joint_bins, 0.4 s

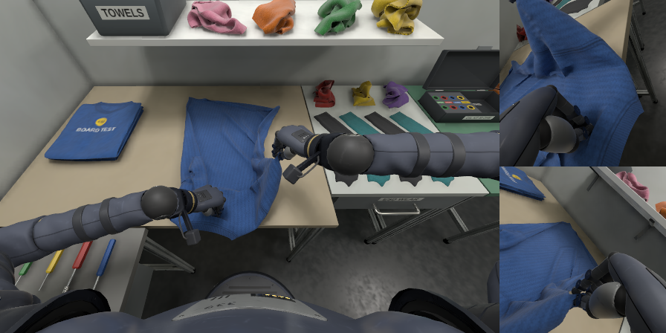R joints 86 53 -99 136 29 -57 73, 461 -83 180, 24 14 -96, 83 48 28, 0, tips 14 42 125, 23 54 127, 3 50 125, -13 47 122, -28 49 109. L joints 33 55 -69 131 34 -55 24, 358 105 16, 0 0 -100, -62 78 0, 0, tips 13 -47 122, 21 -49 125, 2 -46 125, -13 -47 121, -28 -49 109. Torso joints 696. Base. Head 0 54. Camera 123 0 598, 58 0 -81, 0 -100 0

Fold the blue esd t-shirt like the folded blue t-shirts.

120 158 117 131 119 139 125 0 128 128 128 128 128 128 128 128 128 128 128 128 128 128 128 128 128 128 128 128 128 128 0 128 128 128 128 128 128 128 128 128 128 128 128 128 128 128 128 128 128 128 128 128
